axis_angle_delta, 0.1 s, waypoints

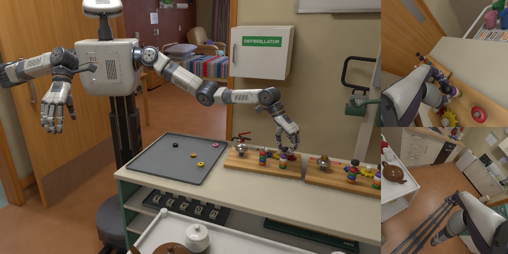R 624 21 298, 0 0 -100, 100 0 0, 96, tips 15 -12 123, 21 106 124, 4 106 125, -13 107 122, -28 104 102. L 451 821 115, 0 0 -100, -71 -71 0, 26, tips 15 -26 124, 23 -67 125, 7 -67 125, -10 -43 56, -22 -42 51. Base. Camera 1474 485 640, -92 -5 -39, -4 100 -2

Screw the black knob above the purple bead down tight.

right position: 0.1 0.0 0.0
left position: 0.1 0.0 0.0; rotation: 0.00 0.00 1.00 25.5; gripper: 2.9; thumb: 0.1 0.1 0.0; index: 0.0 -0.1 0.0; middle: 0.0 -0.1 0.0; ring: 0.1 0.1 0.1; little: 0.1 0.1 0.1
base: 0.0 0.0 0.0
